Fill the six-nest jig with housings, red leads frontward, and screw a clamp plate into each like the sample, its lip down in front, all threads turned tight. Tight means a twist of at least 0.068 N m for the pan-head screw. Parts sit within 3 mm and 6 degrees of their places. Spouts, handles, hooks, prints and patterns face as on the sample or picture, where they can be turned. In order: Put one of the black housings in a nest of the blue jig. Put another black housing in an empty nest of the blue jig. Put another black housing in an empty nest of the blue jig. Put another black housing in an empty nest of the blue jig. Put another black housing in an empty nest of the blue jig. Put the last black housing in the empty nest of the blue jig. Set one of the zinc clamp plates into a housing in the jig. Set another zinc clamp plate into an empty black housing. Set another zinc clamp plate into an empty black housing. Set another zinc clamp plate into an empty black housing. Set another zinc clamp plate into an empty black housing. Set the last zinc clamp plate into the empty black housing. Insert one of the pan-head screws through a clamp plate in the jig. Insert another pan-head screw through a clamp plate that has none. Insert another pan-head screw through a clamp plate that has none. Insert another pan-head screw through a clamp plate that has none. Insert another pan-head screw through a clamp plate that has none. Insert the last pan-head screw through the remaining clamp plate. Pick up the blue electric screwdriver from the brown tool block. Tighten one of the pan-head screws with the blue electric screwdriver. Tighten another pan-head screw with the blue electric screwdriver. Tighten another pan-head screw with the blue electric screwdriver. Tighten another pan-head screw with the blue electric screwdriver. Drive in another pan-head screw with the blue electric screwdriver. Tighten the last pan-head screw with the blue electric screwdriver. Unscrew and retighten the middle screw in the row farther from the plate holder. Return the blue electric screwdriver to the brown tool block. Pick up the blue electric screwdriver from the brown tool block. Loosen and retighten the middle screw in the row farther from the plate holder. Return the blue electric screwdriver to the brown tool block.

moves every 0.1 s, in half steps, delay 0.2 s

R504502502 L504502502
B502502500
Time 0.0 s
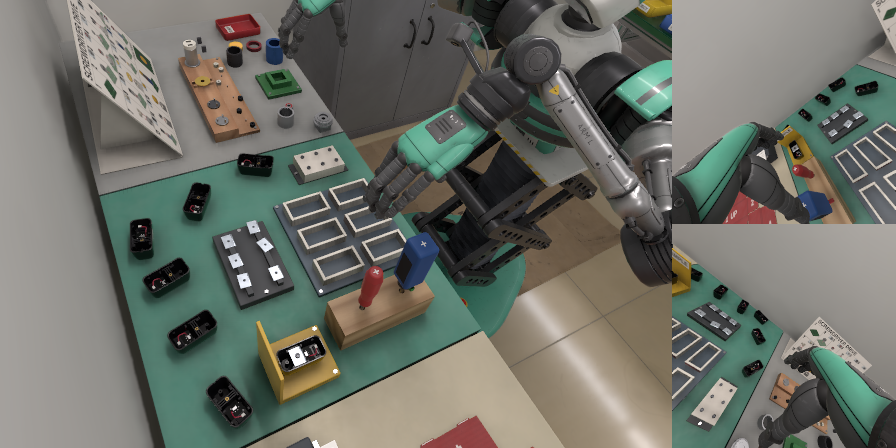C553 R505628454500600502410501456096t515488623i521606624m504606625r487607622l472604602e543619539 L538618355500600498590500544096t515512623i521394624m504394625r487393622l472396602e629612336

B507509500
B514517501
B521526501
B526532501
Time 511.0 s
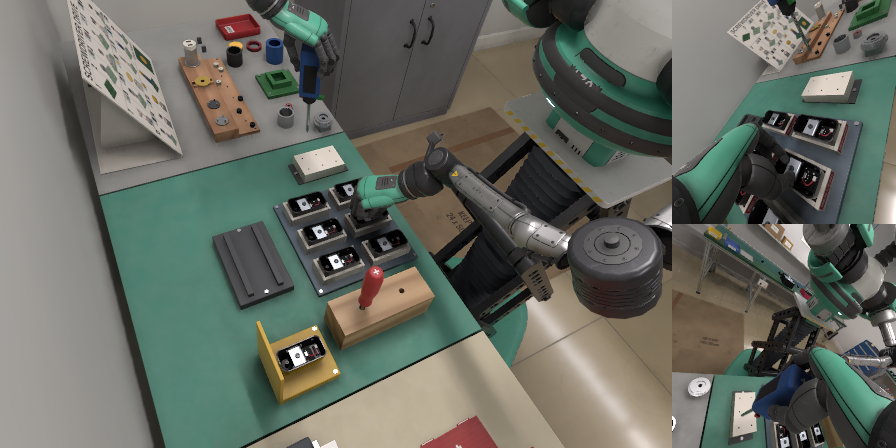C553 R503634447515599500599485494036t516520624i522570625m504571625r487567621l472567609e540577494 L537687398494600501598506480004t515466624i516440626m506456575r490460566l478461560e599605322

hold
L504504502
Lt500502500
L503504504
hold
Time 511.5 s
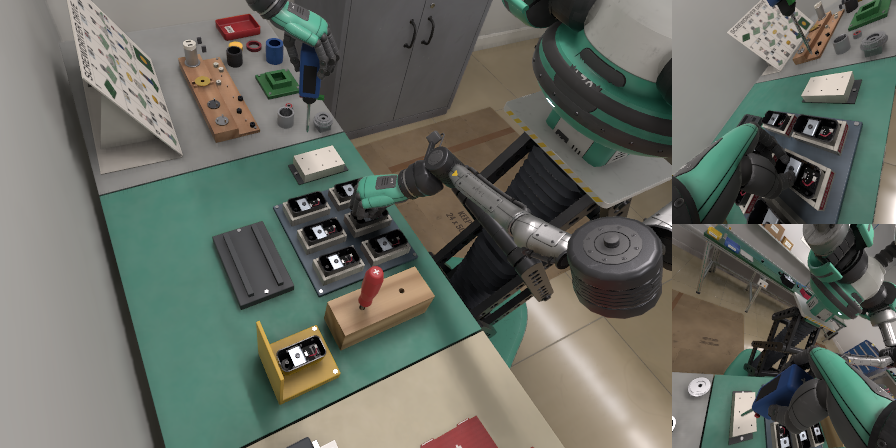C553 R503634447515599500599485494036t516520624i522570625m504571625r487567621l472567609e540577494 L537687398494600501598506480004t515466625i516440626m506456575r490460566l478461560e599605322

L505504504
hold
L506504505
hold
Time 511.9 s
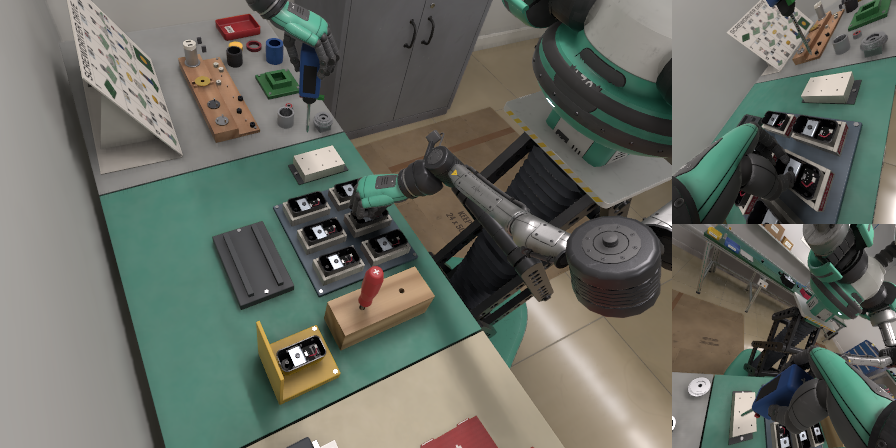C553 R503634447515599500599485494036t516520624i522570625m504571625r487567621l472567609e540577494 L537687399494600501598506480005t514467624i516440626m506456575r490460566l478461560e598605322

hold
Li499500499
Lt501500500
Rt503543483i498476492r501495499
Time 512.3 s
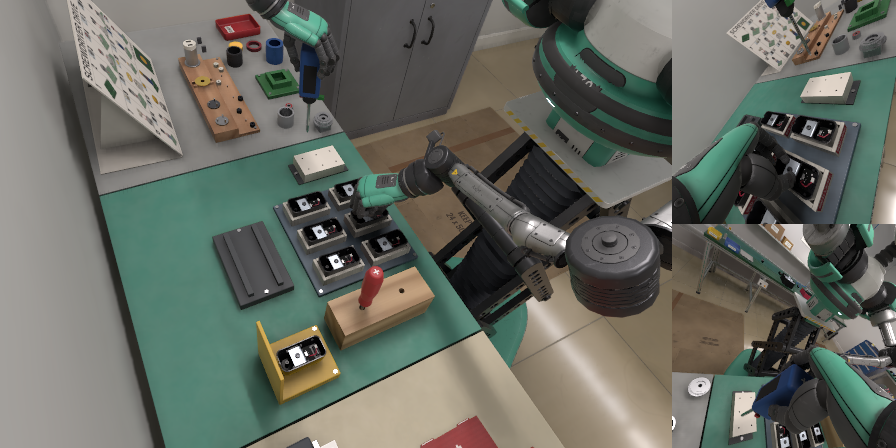C553 R503634447515599500599485494036t516520624i522570625m504571625r487567621l472567609e540577494 L537687399494600501598506480005t514468624i516440626m506456575r490460566l478461560e598606322

hold
Lt501495499i500504499m500500499r500500499
L504500500t501488497i501510497m500500497r500500497l500500497
L504492500t502483495i503515495l501500497
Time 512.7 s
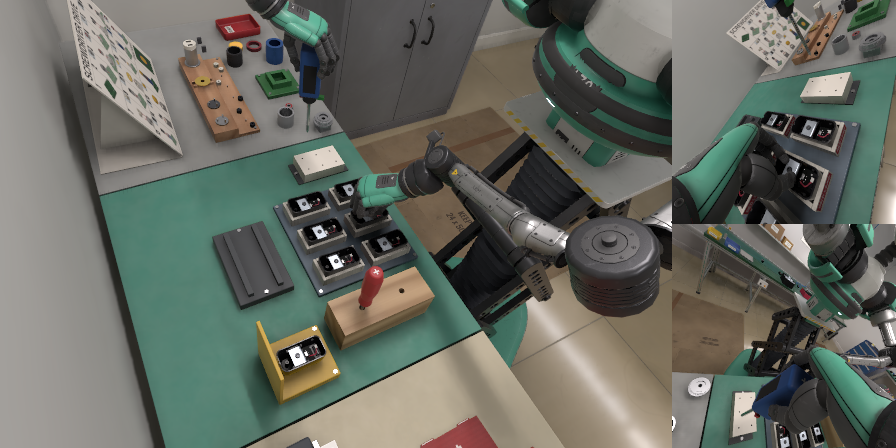C553 R503634447515599500599485494036t515520624i521571625m503571625r487567622l472567609e540577494 L537687399494600501598506480005t515467624i516440625m506456575r490460566l478461560e598606322

L504484502t501488496i502512496m500500497r500500497
L502480501t499507502i500498501m500500502r500500502l500500502
L497478501t499510502m500500502r500500502l500500502
L496482498t499510502i499495502
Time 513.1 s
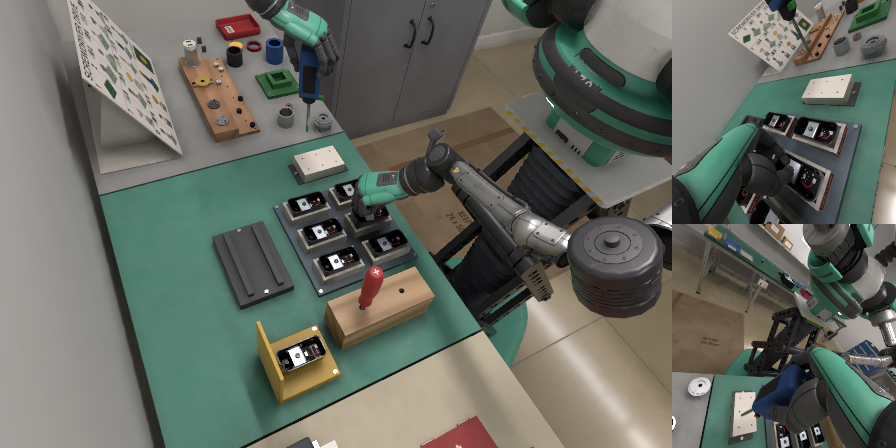C553 R503634447515599500599485494036t515520624i521571625m503571625r487567622l472567609e540577494 L537685399494600501598506480000t516460623i516443624m507456571r490460563l479461557e598605322

L501492498t499504501m500500501r500500501l500500501
L503498499t500499500i499500500
hold
Li500501499
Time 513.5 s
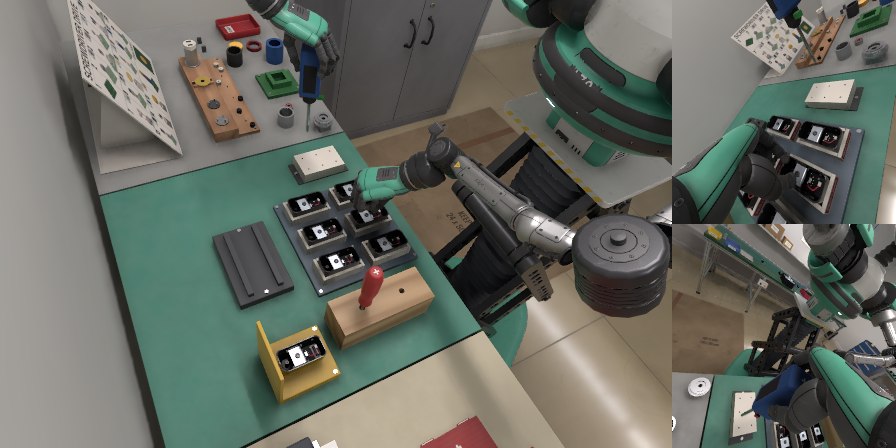C553 R503634447515599500599485494036t515520624i521571625m503571625r487567622l472567609e540577494 L536681399494600501598506480007t515469625i515438626m507456574r490460566l479461559e598603321

Rt502543483
hold
hold
hold
hold
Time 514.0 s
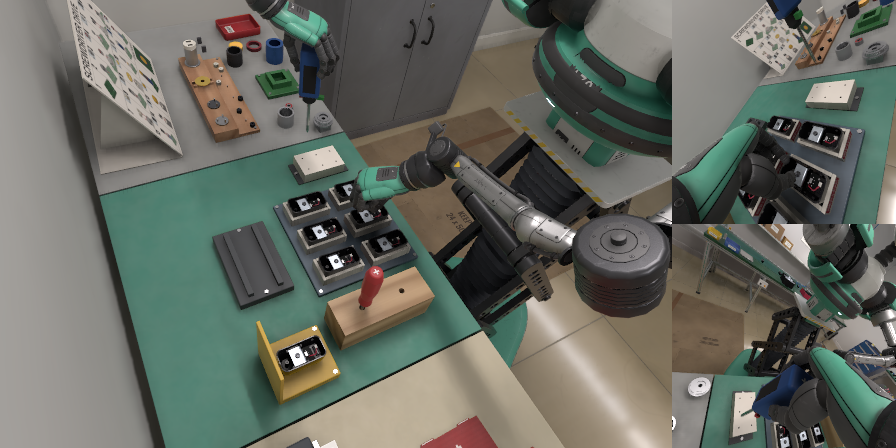C553 R503634447515599500599485494036t515520624i521571625m503571625r487568622l472567609e540577494 L536681399494600501598506480004t515467624i516440625m507456574r490460566l478461560e598603321

hold
L504492502
L502482501497500501500
L499480497493500505500
L494484495491500509500
L489492495487502514500e488490510
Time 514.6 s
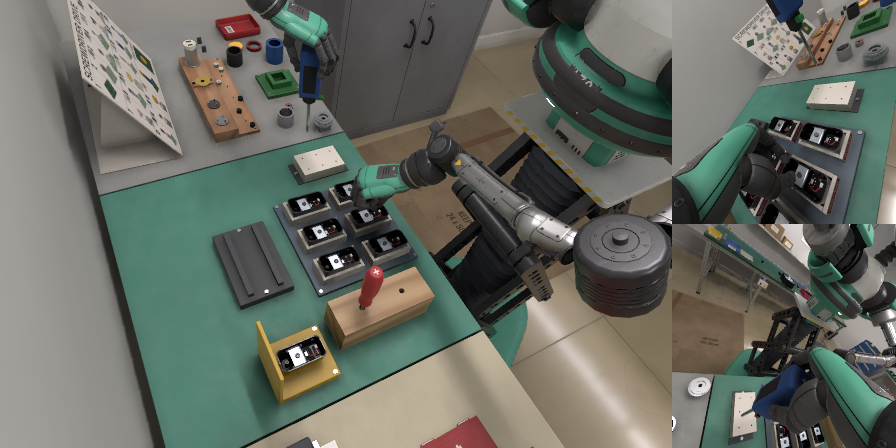C553 R503634447515599500599485494036t515520624i521571625m503571625r487568622l472567609e540577494 L536679398494600500598506480004t515467624i516440625m507456574r490460566l478461560e598602321

L484498492482504518500
L483502489479504521500
L481500489479502521500
L481502489478504523500
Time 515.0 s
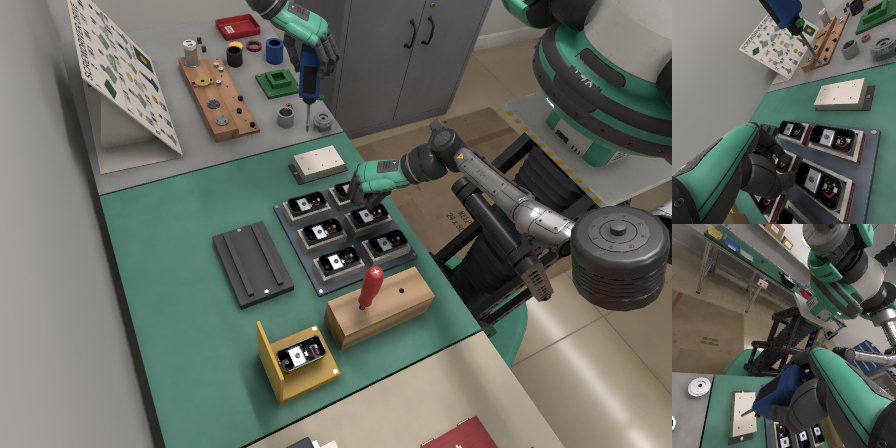C553 R503634447515599500599485494036t515520624i521571625m503571625r487568622l472567609e540577494 L533677397484598491597513478004t515467624i516440625m507456574r490460566l478461560e596600322

L479502488480504523500e497514514
L479502488480504523500e506526510
L481502489480504523500e505526512
L481502489481504524500e506526510
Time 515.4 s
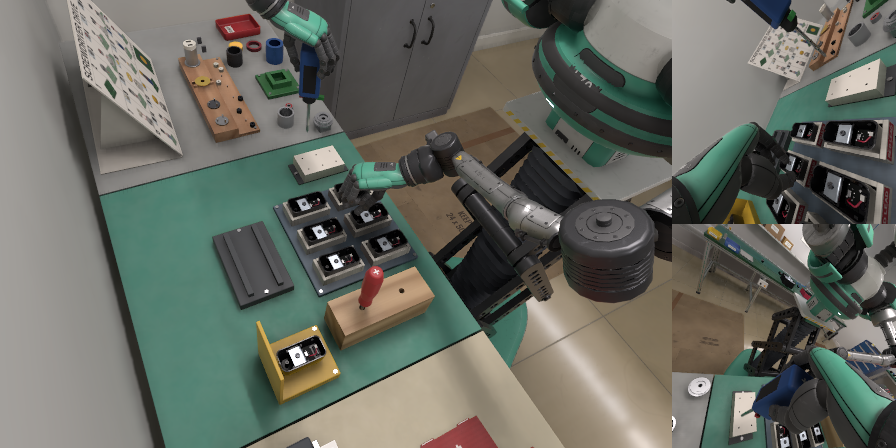C553 R503634447515599500599485494036t515520624i521571625m503571625r487568622l472567609e540577494 L527677393469592476593525473004t515467624i516440625m507456574r490460566l478461560e595602325

L481502489483504525500e510532507
L481502489483504525500e514536507
L482502487483502525500e515534510
L486502489486502520500e509524509
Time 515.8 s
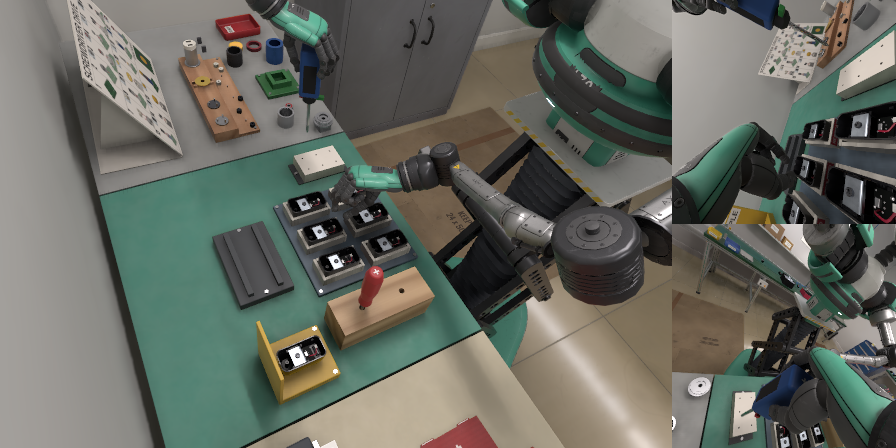C553 R503634447515599500599485494036t515520624i521571625m503571625r487568622l472567609e540577494 L522676390453581465587536466004t515467624i516440625m507456574r490460566l478461560e597608327

L490504493490502515500e502512510
L494510495495502511500
L496514498496502507500
L502514501
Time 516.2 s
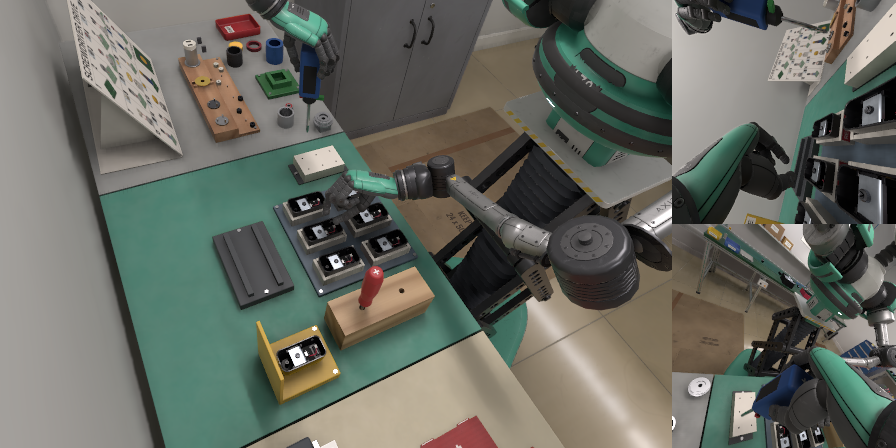C553 R503634447515599500599485494036t515520624i521571625m503571625r487568622l472567609e540577494 L518676387441569458580544460004t515467624i516440625m507456574r490460566l478461560e599613328

L504506502
hold
hold
hold
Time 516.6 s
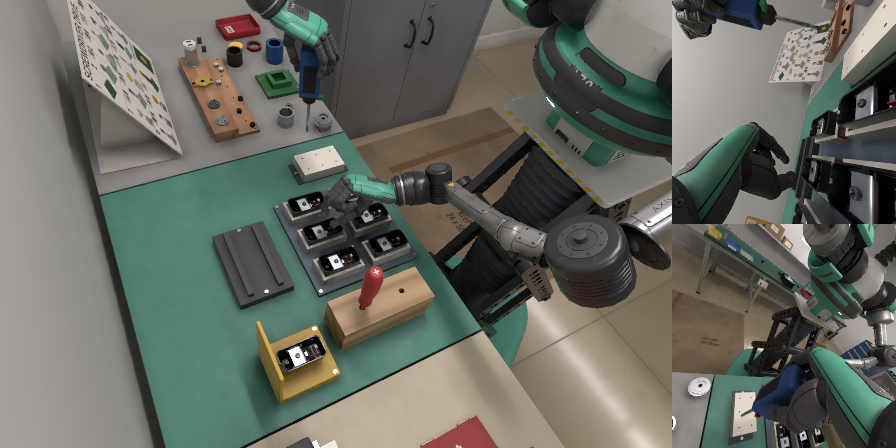C553 R503634447515599500599485494036t515520624i521571625m503571625r487568622l472567609e540577494 L517678387439567457579546459004t515467624i516440625m507456574r490460566l478461560e599615330

hold
hold
L502500501
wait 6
L504490502
L504474502
Rt501543483 L503450499
R504498500 L504426500e491462478
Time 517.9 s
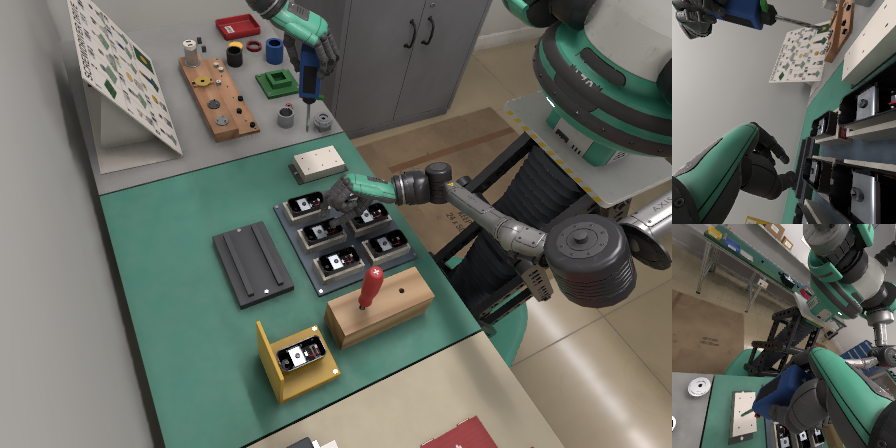C553 R503634447515599500599485494036t515520624i521571625m503571625r487568622l472567609e540577494 L517678387439567458579546459004t515467624i516440625m507456574r490460566l478461560e599614329

R504498491500506500500 L505406498500498500500e489450472
R504498478500516500500 L509396491502498496500e494446466
R503500457500530500500 L522404468504494491500e508448451
R505500436499542502500 L533420445507490486500e525450439
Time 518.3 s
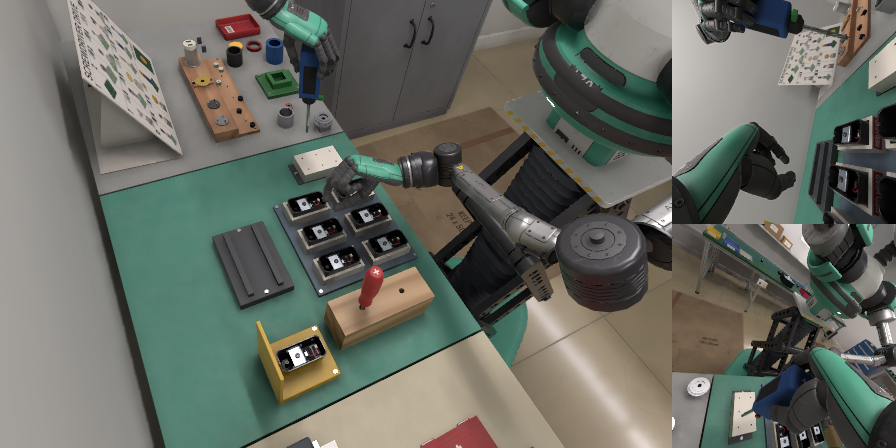C553 R503634446515599500599485492036t514520624i521570625m503571625r487568622l472567609e540577493 L517662387439567457579546459004t515467624i516440625m507456574r490460566l478461560e598607325

R504498415499554502500 L547448423512486479500e542458432
R503496403497564501500 L554472408516482477500e558466426
R501498398497570501500 L556490403518480477500e571476428
R500498395497570501500 L555492400518480477500e580478432
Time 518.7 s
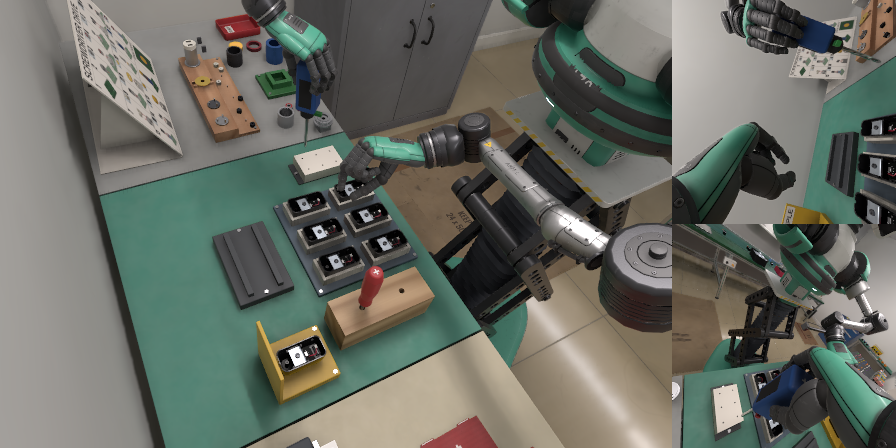C553 R503635433513599496592486464036t514520624i521570625m503571625r487568622l472567609e539577492 L523645376449575458586540467004t515467624i516440625m507456574r490460566l478461560e603597312

R500498395497570501500 L555494400520480477500e586472437
R503498394499572502500 L557496401522482477500e592470445
R504496395498572504500t504543483 L557492401521482479500e596470453
R503498393498570504500 L557494401521482479500e598474463
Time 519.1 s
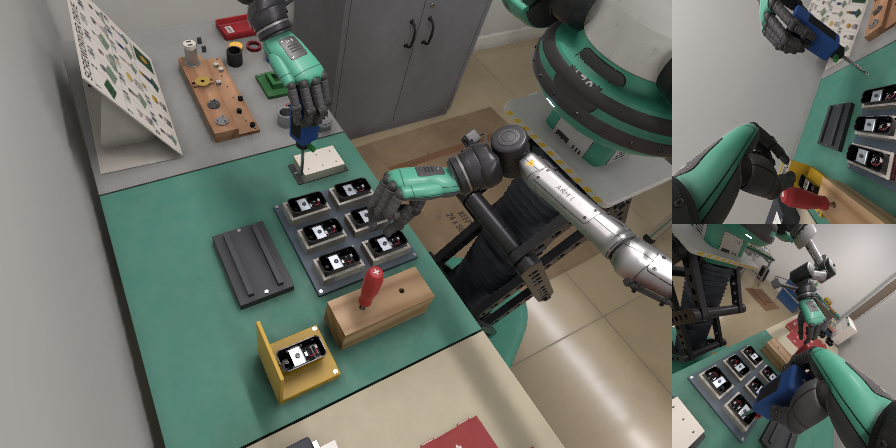C553 R502635410510599490563486424036t514520624i521570625m503571625r487568622l472567609e539578492 L535644355468588464595528485004t515467624i516440625m507456574r490460566l478461560e620591297

R503498394498570504500 L555492400522480482500e598474472
R503498394498570504500 L554496402524480483500e596478480
R503496403498564504500 L549494413522484486500e580484492
R505494413498556504500e480434408 L545496422521486488500e565488498
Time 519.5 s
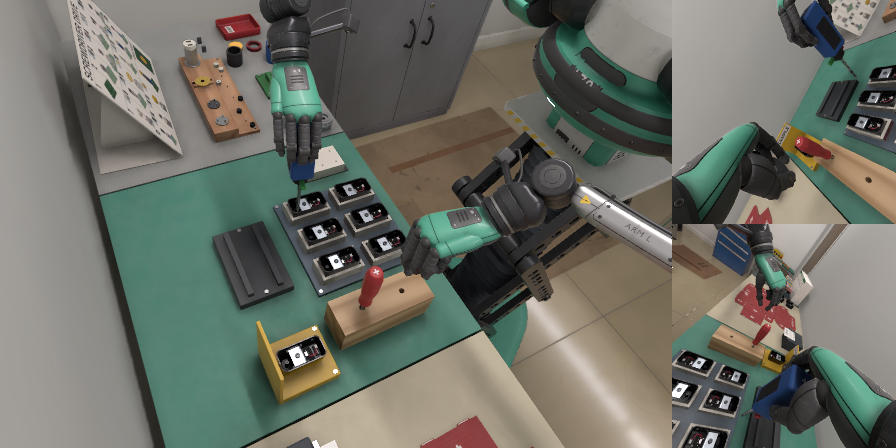C553 R502635387502599488517487402036t514520624i521570625m503571625r487568622l472567609e538574489 L548642334485596476599516501004t515467624i516440625m507456574r490460566l478461560e644585288

R506496423498550504500e489420395 L540496433518488491500e546486502
R506496432498546504500e497426387 L532498449512490493500e526492502
R506498438499542502500e501456394 L526500461510492494500
R505498436501542503500e497492405 L520502468509494495500
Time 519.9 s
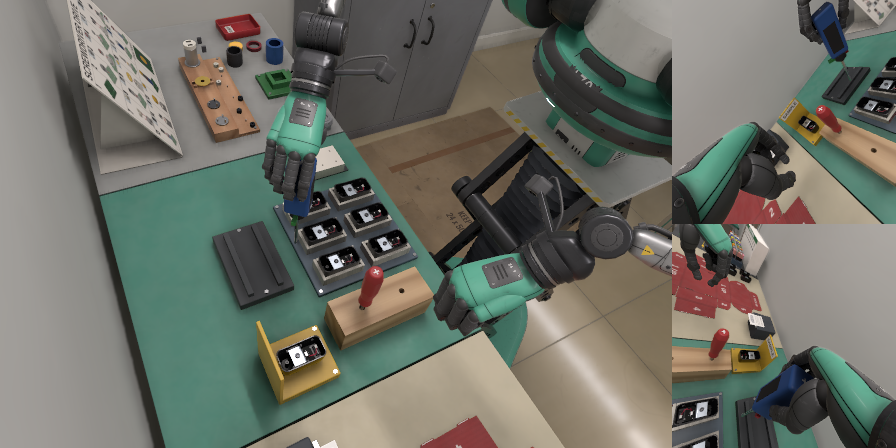C553 R502635368496599488475487404036t514520624i521570625m503571625r487568622l472567609e536559474 L558641317495599491599506514004t515467624i516440625m507456574r490460566l478461560e663581288

R501500420501552503500e491530400 L516508477506496496500
R498496403498564504500e497540378 L511514486504498497500
R500498395498568504500e508550359 L508516493
R503496399498564504500e518566358
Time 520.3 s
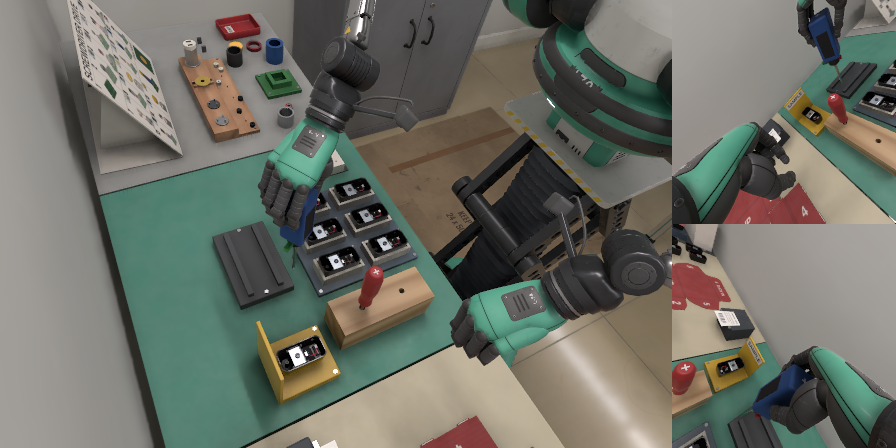C553 R501635353492599490445488417036t514520624i521570625m503571625r487568622l472567609e536554456 L562641310499600497598501518004t515467624i516440625m507456574r490460566l478461560e670580289

R506502419499554502500e524572378
R506506443499542502500e531566395
R503510470499524502500e525548430
R504512491499510502500e517532457
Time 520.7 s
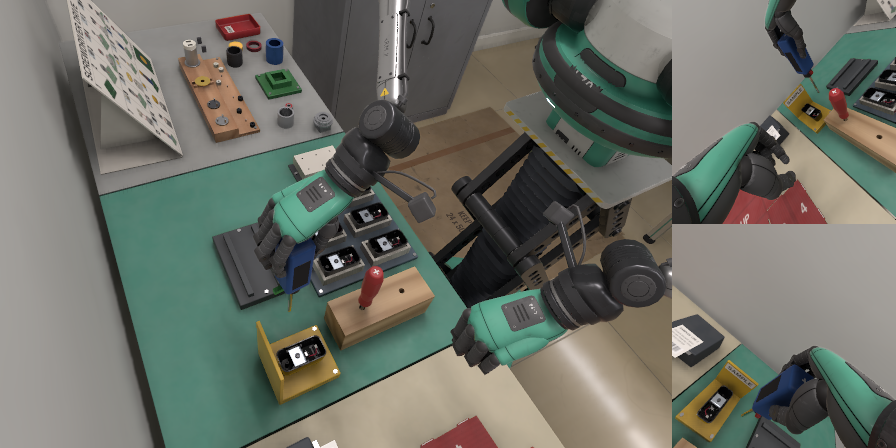C553 R500636332488599495415487450036t514520624i521570625m503571625r487568622l472567609e540563431 L562643309500600498598500519004t515467624i516440625m507456574r490460566l478461560e670581289

R505514503
hold
R501498503
R503498504
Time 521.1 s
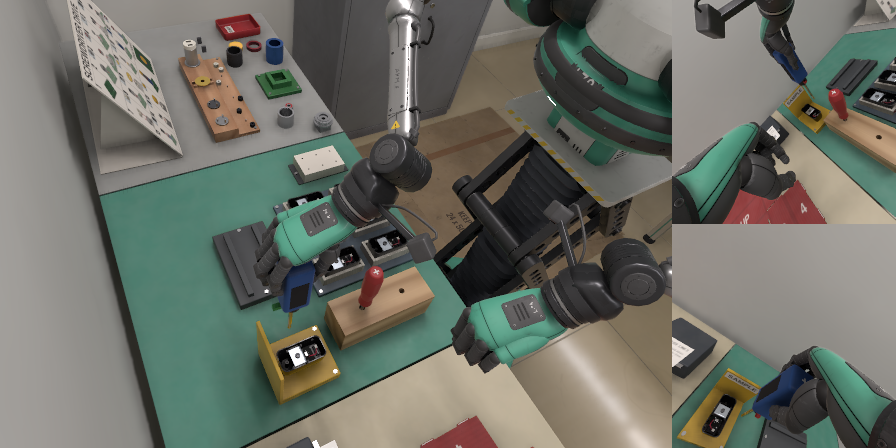C553 R501639328487599496409487460036t514520624i521570625m503571625r487568622l472567609e543568423 L562643309500600498598500519004t515467624i516440625m507456574r490460566l478461560e670580289

hold
hold
hold
hold
hold
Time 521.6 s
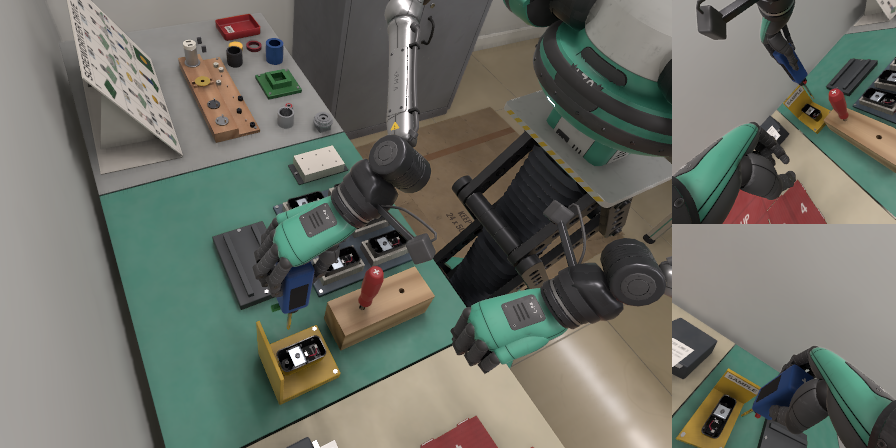C553 R500639328487599496409486460036t514520624i521570625m503571625r487568622l472567609e543568423 L562643309500600498598500519004t515467624i516440625m507456574r490460566l478461560e670580289

Rt505543483
R504498506
hold
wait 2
R505510504500496500500
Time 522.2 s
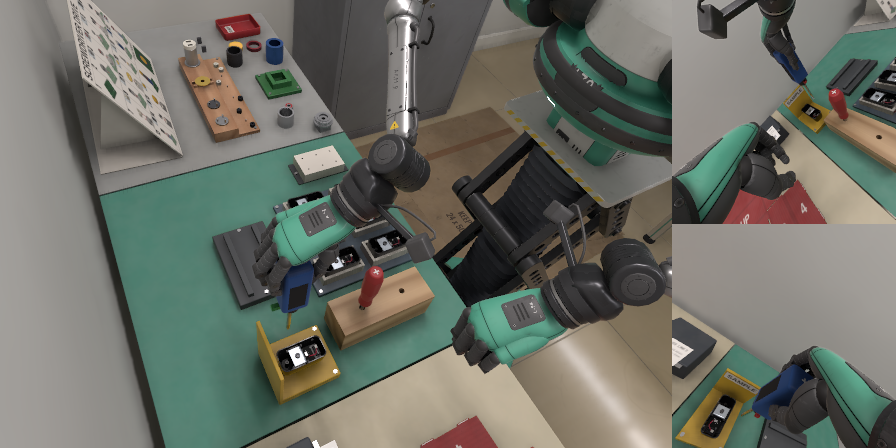C553 R500639328487599496409486460036t515520624i521571625m503571625r487568622l472567609e542568424 L562643309500600498598500519004t515467624i516440625m507456574r490460566l478461560e670580289

R505522503502494501500
R504538502503494499500
R505548504500494500500
R502546505
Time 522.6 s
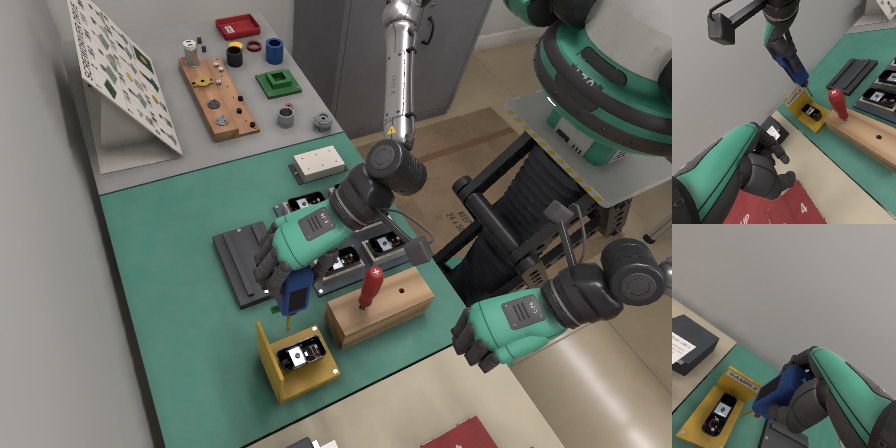C553 R500642328487599496411487457036t515520624i521571625m503571625r487568622l472567609e542569424 L562643309500600498598500519004t515467624i516440625m507456574r490460566l478461560e670580289

R498534504
R496516500
R496504500
R497496501
